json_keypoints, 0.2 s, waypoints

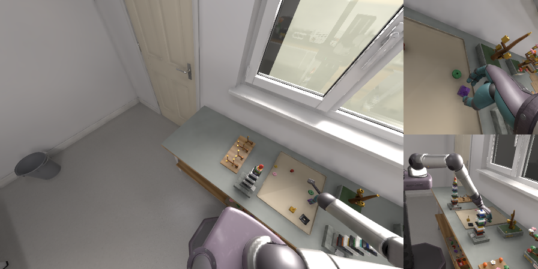R 549 -241 45, 0 0 -100, 80 -60 0, 35, tips 15 22 124, 24 72 125, 6 72 126, -10 40 66, -21 39 59. Base. Camera 1 197 933, 47 37 -80, 61 -79 0
{"arm": {"points": [548.9, -241.6, 165.4, 526.4, -224.8, 45.5, 570.7, -257.6, 45.2], "thumb": [14.6, 21.9, 124.4], "index": [24.1, 72.3, 125.3], "middle": [6.4, 71.8, 125.8], "ring": [-9.7, 40.0, 65.8], "little": [-21.1, 39.2, 59.3]}, "base": [0.0, 0.0, 0.000]}

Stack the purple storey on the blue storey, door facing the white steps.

{"arm": {"points": [549.1, -241.9, 143.5, 531.4, -228.4, 23.5, 567.4, -255.1, 23.5], "thumb": [14.6, 26.9, 124.4], "index": [24.1, 67.3, 125.3], "middle": [6.4, 65.8, 125.8], "little": [-21.6, 40.2, 58.0]}, "base": [0.0, 0.7, 0.000]}
